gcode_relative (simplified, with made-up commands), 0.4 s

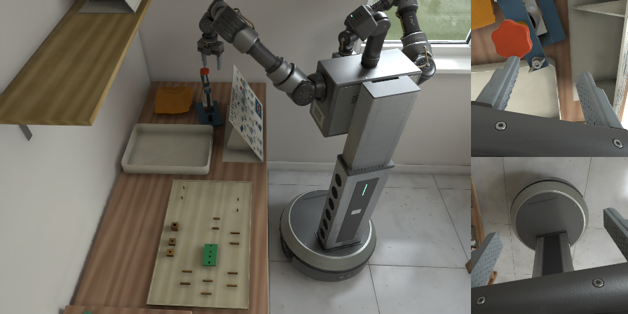R 378 -88 995, 0 0 -100, 0 -100 0, 110. L 431 555 1124, 0 1 -100, -59 -81 -1, 62. Base. Camera -1020 764 2063, 67 -14 -73, -23 -97 -2

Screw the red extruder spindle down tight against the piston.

T2 G91 G1 X-38.3 Y-31.1 Z-0.4
